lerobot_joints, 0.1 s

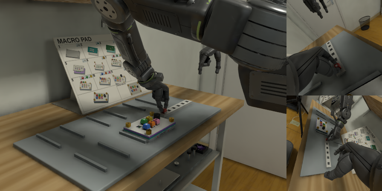R joints 123 96 -121 135 100 -58 -19, 362 -271 154, 0 0 -100, 57 82 0, 40, tips 12 3 104, 12 75 105, 5 37 62, -8 34 55, -18 32 50. L joints 107 7 -136 91 -9 23 112, 435 -77 40, -17 -4 -98, -2 100 -3, 4, tips 13 -28 104, 13 -51 105, 6 -38 52, -9 -35 47, -18 -35 43. Torso joints 671. Base. Camera -41 673 361, 58 -76 -30, -79 -61 3
{"right_j1.pos": 122.7, "right_j2.pos": 96.3, "right_j3.pos": -120.8, "right_j4.pos": 134.6, "right_j5.pos": 99.8, "right_j6.pos": -58.1, "right_j7.pos": -18.5, "right_grip.pos": 50, "right_thumb_x.pos": 12.3, "right_thumb_y.pos": 2.9, "right_thumb_z.pos": 104.4, "right_index_x.pos": 12.3, "right_index_y.pos": 75.2, "right_index_z.pos": 105.3, "right_middle_x.pos": 4.9, "right_middle_y.pos": 36.5, "right_middle_z.pos": 62.1, "right_ring_x.pos": -8.0, "right_ring_y.pos": 34.0, "right_ring_z.pos": 55.5, "right_little_x.pos": -17.8, "right_little_y.pos": 32.5, "right_little_z.pos": 49.8, "left_j1.pos": 106.5, "left_j2.pos": 6.7, "left_j3.pos": -136.1, "left_j4.pos": 91.5, "left_j5.pos": -9.1, "left_j6.pos": 23.0, "left_j7.pos": 112.2, "left_grip.pos": 5, "left_thumb_x.pos": 12.5, "left_thumb_y.pos": -28.3, "left_thumb_z.pos": 104.4, "left_index_x.pos": 13.0, "left_index_y.pos": -51.3, "left_index_z.pos": 105.0, "left_middle_x.pos": 5.5, "left_middle_y.pos": -38.3, "left_middle_z.pos": 52.4, "left_ring_x.pos": -8.5, "left_ring_y.pos": -35.2, "left_ring_z.pos": 47.0, "left_little_x.pos": -18.3, "left_little_y.pos": -35.2, "left_little_z.pos": 42.8, "t1.pos": 671.3, "forward.pos": 0.0, "left.pos": 0.0, "turn_left.pos": 0.0}

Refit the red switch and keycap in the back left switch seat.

{"right_j1.pos": 122.7, "right_j2.pos": 96.3, "right_j3.pos": -120.8, "right_j4.pos": 134.6, "right_j5.pos": 99.8, "right_j6.pos": -58.1, "right_j7.pos": -18.5, "right_grip.pos": 50, "right_thumb_x.pos": 12.2, "right_thumb_y.pos": 2.9, "right_thumb_z.pos": 104.3, "right_index_x.pos": 12.4, "right_index_y.pos": 75.2, "right_index_z.pos": 105.3, "right_middle_x.pos": 4.9, "right_middle_y.pos": 36.5, "right_middle_z.pos": 62.2, "right_ring_x.pos": -8.1, "right_ring_y.pos": 34.1, "right_ring_z.pos": 55.0, "right_little_x.pos": -17.1, "right_little_y.pos": 32.4, "right_little_z.pos": 49.1, "left_j1.pos": 106.3, "left_j2.pos": 6.7, "left_j3.pos": -136.0, "left_j4.pos": 91.4, "left_j5.pos": -9.4, "left_j6.pos": 23.0, "left_j7.pos": 112.4, "left_grip.pos": 0, "left_thumb_x.pos": 13.0, "left_thumb_y.pos": -30.3, "left_thumb_z.pos": 103.9, "left_index_x.pos": 13.5, "left_index_y.pos": -48.8, "left_index_z.pos": 104.5, "left_middle_x.pos": 5.5, "left_middle_y.pos": -38.4, "left_middle_z.pos": 52.3, "left_ring_x.pos": -8.8, "left_ring_y.pos": -34.5, "left_ring_z.pos": 47.8, "left_little_x.pos": -18.0, "left_little_y.pos": -35.2, "left_little_z.pos": 42.7, "t1.pos": 671.4, "forward.pos": 0.0, "left.pos": 0.0, "turn_left.pos": 0.0}
